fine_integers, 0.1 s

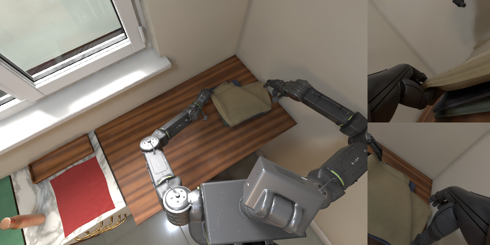R 546 -269 200, 0 0 -100, 98 18 0, 79, tips 12 -6 104, 18 85 105, 3 85 105, -11 86 102, -23 84 88. L 650 3 65, 54 -45 -71, -54 46 -70, 0, tips 16 -41 101, 20 -54 107, 2 -47 105, -11 -42 102, -23 -44 92. Base. Camera 86 159 1068, 37 2 -93, -9 -99 -5
54620,-26917,20028,20084,24135,-3,7918,1233,-644,10446,1807,8546,10519,298,8523,10530,-1060,8583,10238,-2285,8400,8787,64951,285,6482,-11136,23939,-9839,0,1607,-4066,10095,1978,-5369,10674,211,-4686,10488,-1051,-4238,10247,-2320,-4399,9167,0,0,0

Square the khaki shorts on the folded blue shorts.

54616,-26925,20022,20086,24137,-2,7917,1241,-606,10472,1799,8488,10522,303,8543,10529,-1054,8517,10233,-2335,8476,8768,65148,56,8250,-10982,24017,-9914,0,1776,-6520,8525,1588,-2688,9472,358,-3718,10004,-1051,-4185,10248,-2265,-4344,9163,7,9,-4
